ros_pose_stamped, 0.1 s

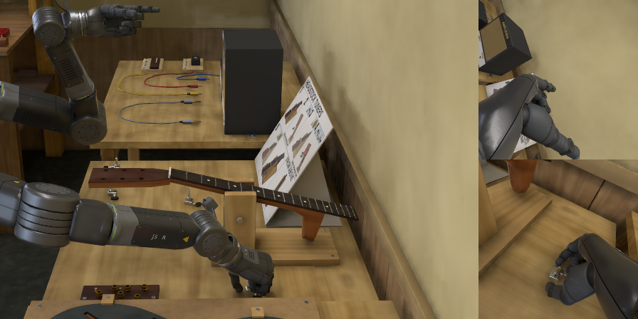R 692 -222 15, 0 34 -94, 100 2 0, 20, tips 15 22 124, 15 71 125, 6 43 74, -10 41 66, -21 39 59. L 485 192 511, 88 -44 14, -46 -88 12, 72, tips 15 12 123, 15 -106 124, 6 -44 74, -10 -40 66, -21 -39 60. Base. Camera 493 -1531 865, 12 91 -39, 99 -12 2
right_pose: {position: {x: 0.6919, y: -0.2219, z: 0.0149}, orientation: {x: -0.688, y: -0.704, z: -0.123, w: 0.123}}
right_gripper: {position: 0.0200}
right_thumb: {thumb_x: 0.0153, thumb_y: 0.0225, thumb_z: 0.1241}
right_index: {index_x: 0.0149, index_y: 0.0715, index_z: 0.1251}
right_middle: {middle_x: 0.0062, middle_y: 0.0434, middle_z: 0.0741}
right_ring: {ring_x: -0.0097, ring_y: 0.0406, ring_z: 0.0660}
right_little: {little_x: -0.0212, little_y: 0.0392, little_z: 0.0593}
left_pose: {position: {x: 0.4855, y: 0.1925, z: 0.5105}, orientation: {x: 0.645, y: -0.112, z: 0.724, w: 0.218}}
left_gripper: {position: 0.0719}
left_thumb: {thumb_x: 0.0151, thumb_y: 0.0123, thumb_z: 0.1230}
left_index: {index_x: 0.0153, index_y: -0.1055, index_z: 0.1238}
left_middle: {middle_x: 0.0063, middle_y: -0.0436, middle_z: 0.0742}
left_ring: {ring_x: -0.0100, ring_y: -0.0402, ring_z: 0.0664}
left_little: {little_x: -0.0210, little_y: -0.0392, little_z: 0.0596}
base: {forward: 0.0000, left: 0.0000, turn_left: 0.000}

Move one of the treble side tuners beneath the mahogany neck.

right_pose: {position: {x: 0.6920, y: -0.2218, z: 0.0145}, orientation: {x: -0.688, y: -0.704, z: -0.123, w: 0.123}}
right_gripper: {position: 0.0145}
right_thumb: {thumb_x: 0.0153, thumb_y: 0.0264, thumb_z: 0.1241}
right_index: {index_x: 0.0149, index_y: 0.0676, index_z: 0.1250}
right_middle: {middle_x: 0.0065, middle_y: 0.0435, middle_z: 0.0743}
right_ring: {ring_x: -0.0097, ring_y: 0.0406, ring_z: 0.0661}
right_little: {little_x: -0.0207, little_y: 0.0392, little_z: 0.0594}
left_pose: {position: {x: 0.4857, y: 0.1923, z: 0.5104}, orientation: {x: 0.645, y: -0.112, z: 0.724, w: 0.218}}
left_gripper: {position: 0.0716}
left_thumb: {thumb_x: 0.0150, thumb_y: 0.0119, thumb_z: 0.1231}
left_index: {index_x: 0.0156, index_y: -0.1056, index_z: 0.1242}
left_middle: {middle_x: 0.0063, middle_y: -0.0436, middle_z: 0.0741}
left_ring: {ring_x: -0.0101, ring_y: -0.0403, ring_z: 0.0666}
left_little: {little_x: -0.0216, little_y: -0.0392, little_z: 0.0594}
